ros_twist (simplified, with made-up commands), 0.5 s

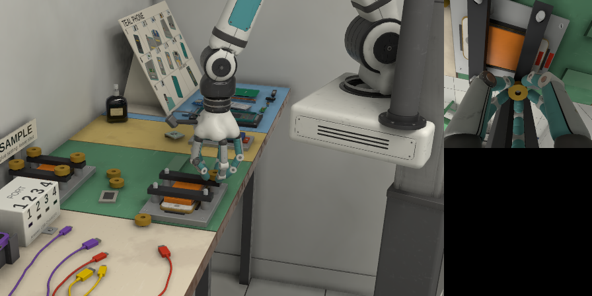R 328 228 67, 0 0 -100, -39 -92 0, 32, tips 0 -24 146, 23 -8 147, 15 19 147, -13 20 147, -24 -7 147. Base. Camera -336 1358 654, 46 -80 -37, -86 -51 3

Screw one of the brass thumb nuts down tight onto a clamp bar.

twist: {linear: {x: 0.001, y: -0.001, z: 0.001}, angular: {x: 0.00, y: 0.00, z: 1.70}}
gripper: {position: 0.038}
thumb: {thumb_x: 0.000, thumb_y: -0.005, thumb_z: 0.000}
index: {index_x: 0.004, index_y: -0.001, index_z: -0.001}
middle: {middle_x: 0.001, middle_y: 0.003, middle_z: 0.000}
ring: {ring_x: -0.006, ring_y: 0.003, ring_z: 0.000}
little: {little_x: -0.002, little_y: -0.002, little_z: -0.002}
cmd_vel: {linear: {x: 0.000, y: 0.000}, angular: {z: 0.000}}
